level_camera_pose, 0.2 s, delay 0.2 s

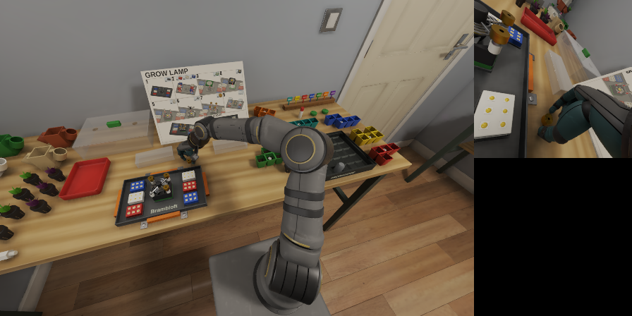R -196 533 471, 0 100 0, -91 0 41, 18, tips 12 18 104, 13 60 105, 5 36 62. Base. Camera 548, 0 74 67, 100 0 0
R451633368500600500409500541018t500500500i500500500m500500500 B500500500

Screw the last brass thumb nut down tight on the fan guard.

R451634368500600501409500541009t500507500i500494500
